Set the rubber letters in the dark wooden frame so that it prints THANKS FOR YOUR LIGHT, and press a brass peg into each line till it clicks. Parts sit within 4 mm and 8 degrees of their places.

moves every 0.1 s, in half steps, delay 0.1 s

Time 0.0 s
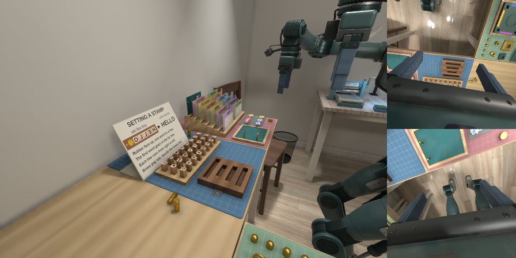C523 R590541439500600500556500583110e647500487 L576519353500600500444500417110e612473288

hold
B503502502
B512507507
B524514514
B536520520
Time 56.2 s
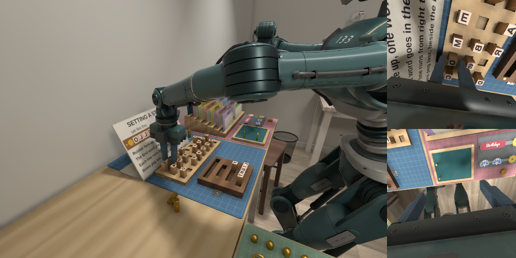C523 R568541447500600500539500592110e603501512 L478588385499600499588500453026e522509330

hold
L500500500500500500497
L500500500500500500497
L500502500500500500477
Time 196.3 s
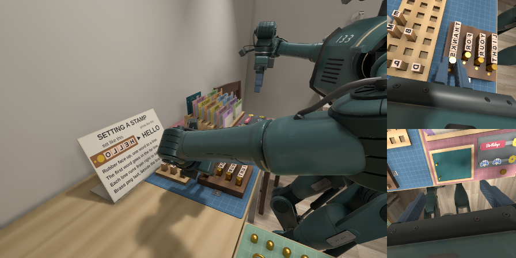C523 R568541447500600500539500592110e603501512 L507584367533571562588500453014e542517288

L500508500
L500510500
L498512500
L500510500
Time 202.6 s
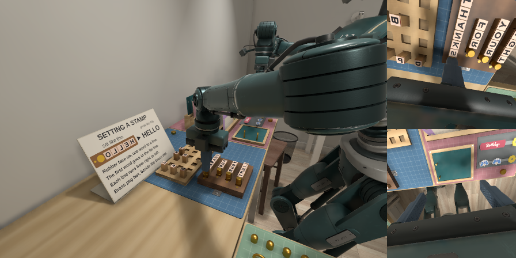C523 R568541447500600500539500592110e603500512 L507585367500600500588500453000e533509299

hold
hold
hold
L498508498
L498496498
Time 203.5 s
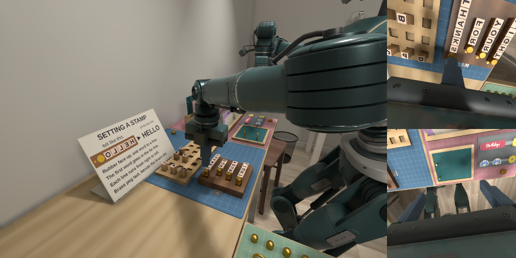C523 R568541447500600500539500592110e603500512 L507578367500600501589500454000e533508298

L441466476520462498500
L422482470526448497500
L414494467528442497500
L412494468530442497500
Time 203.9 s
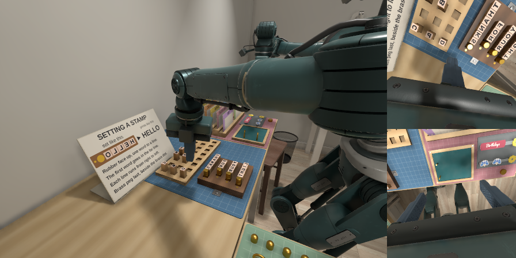C523 R568541447500600500539500592110e603500512 L493572361499599516599504483000e537507293

L412494468530444499500
L412494466530444501500e507500489
L414494467527442505500
L412492468525442511500
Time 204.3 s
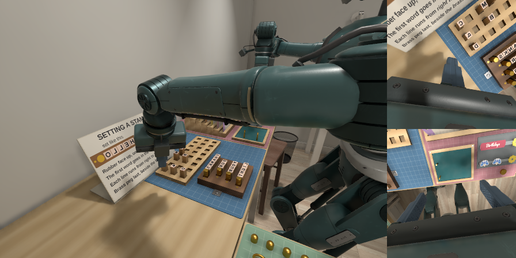C523 R568541447500600500539500592110e603500512 L475571354489593535596502526000e540508290

L412492468524442517500
L412494466522442520500
L414494467522442520500
L414496467522444520500
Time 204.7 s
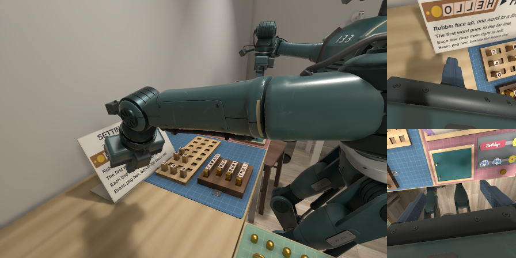C523 R568541447500600500539500592110e603501512 L456569347461583540576504565000e541509288

L417502475522448518500
L424512486518454516500
L436526501511472511500
L447538514
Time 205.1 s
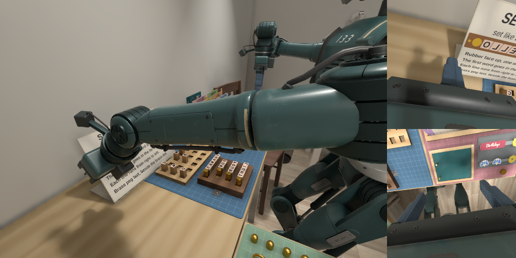C523 R568541447500600500539500592110e603501512 L439570342439571533548501588000e539511291

L458542519500498500500
L468538520
L481522512
L494508505
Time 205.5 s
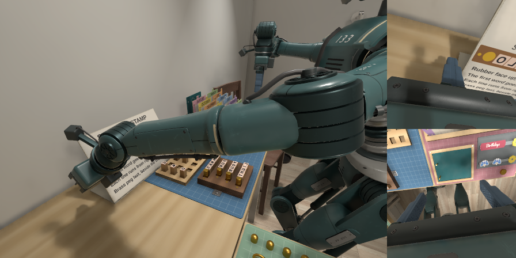C523 R568541447500600500539500592110e603501512 L431578345438571533547500589000e533517301

hold
hold
hold
hold
L505500509
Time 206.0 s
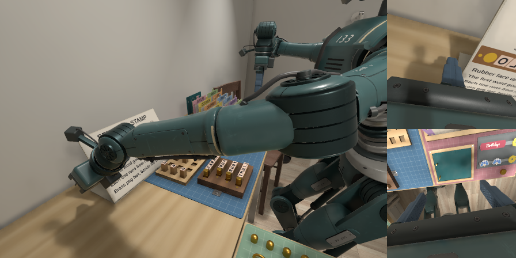C523 R568541447500600500539500592110e603501512 L430579345437571533546500589000e532517302

L510500519
L515500528
L515500530
L518500532
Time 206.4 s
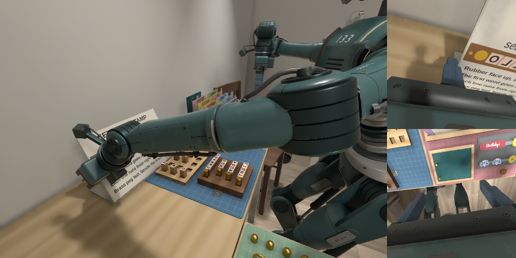C523 R568541447500600500539500592110e603501512 L433579350437571533546500589000e532517302

L518500536e498488502
L518500536e496486504
L518500536
L518500532
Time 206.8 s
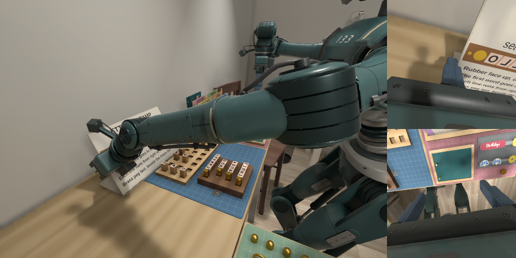C523 R568541447500600500539500592110e603501512 L436579357437571533546500589000e531514302

L518500532
L518500532
L518500534
L518500534
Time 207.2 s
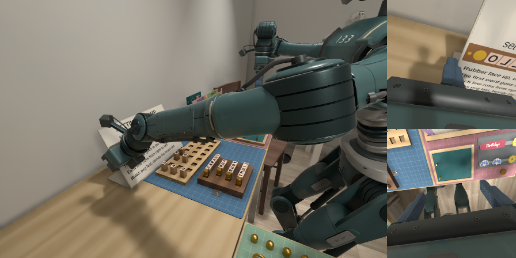C523 R568541447500600500539500592110e603501512 L440579364437571533547500589000e531514303

L518500532
L517502530500502500500
L513500525
L508500515
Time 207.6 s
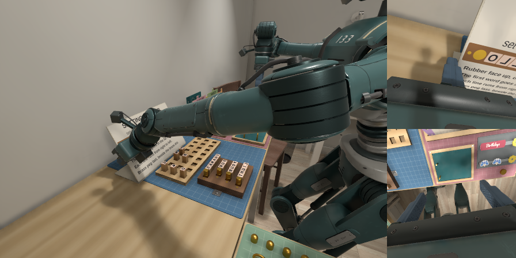C523 R568541447500600500539500592110e603501512 L443579370438571533547500588000e530514305

hold
hold
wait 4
L500502498
hold
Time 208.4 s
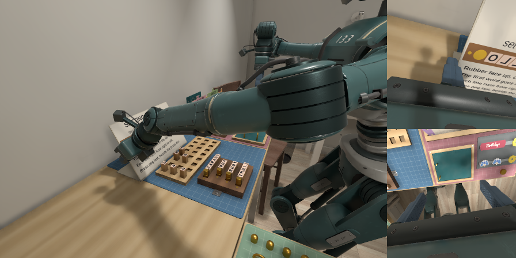C523 R568541447500600500539500592110e603501512 L444579372438571533547500588000e530514305

hold
hold
L507488489
L515474476
L533456470
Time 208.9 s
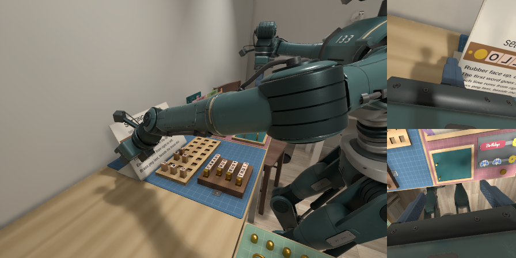C523 R568541447500600500539500592110e603501512 L445578371438571533547500588000e530514304

L549448472498500498513
L566452482495500491500
L578464495490500483527e521470468
L587474506487500475500
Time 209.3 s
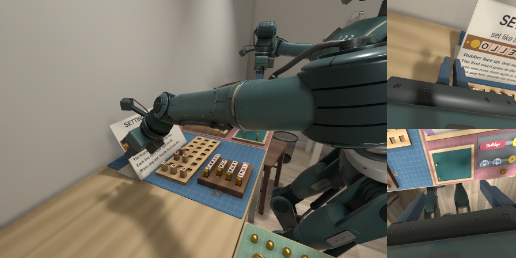C523 R568541447500600500539500592110e603501512 L454568365439573532547501588013e537509294

L592482512485500472526
L594486514483500470500
L594486514483500470525
L594484516484500468500
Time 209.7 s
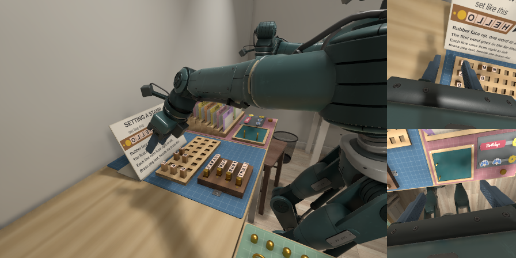C523 R568541447500600500539500592110e603501512 L473564367454586523547501588048e538505291

L594484516484500468526
L594484516485502470500e486480522
L594486516483502470526e485478524
L594486516483500470500e483478528
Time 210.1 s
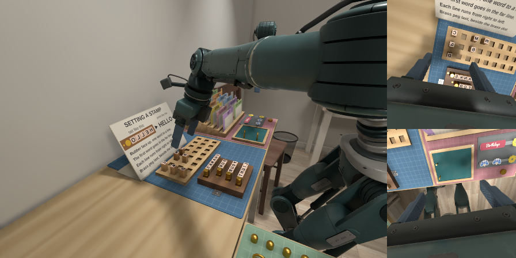C523 R568541447500600500539500592110e603500512 L493560370474596513547500588082e537501294

L592486516485500470519
L580486511487500473500
L563488509488500479500
L537494506492500487500
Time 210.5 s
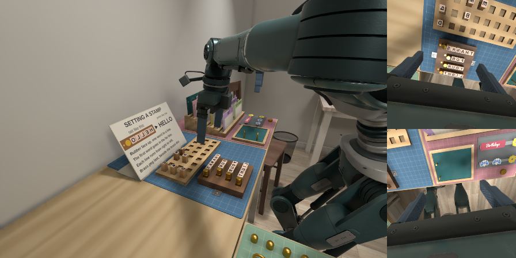C523 R568541447500600500539500592110e603501512 L512557373494600503547500588110e534498299

hold
hold
hold
hold
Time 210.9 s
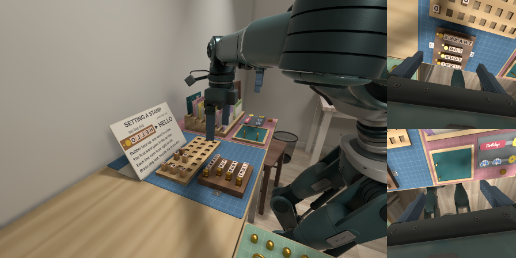C523 R568541447500600500539500592110e603501512 L516556374500600499547501588110e533497301

hold
hold
L500500502
hold
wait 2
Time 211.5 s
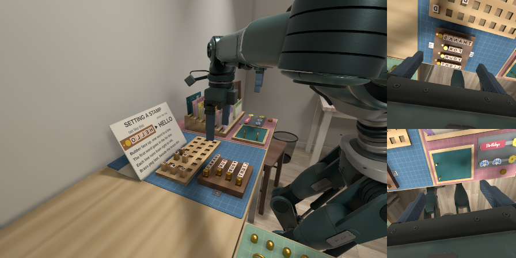C523 R568541447500600500539500592110e603501512 L516556374500600499547501588110e532497301

hold
hold
hold
hold
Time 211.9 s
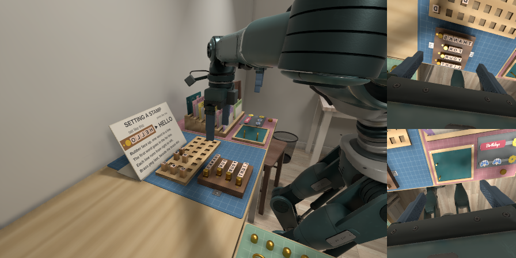C523 R568541447500600500539500592110e603501512 L516556374500600499547501588110e532497301

hold
hold
hold
hold
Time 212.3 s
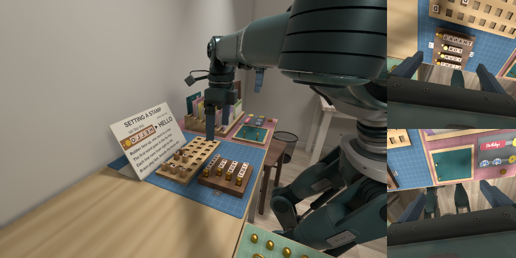C523 R568541447500600500539500592110e603501512 L516556374500600499547501588110e532497301

done
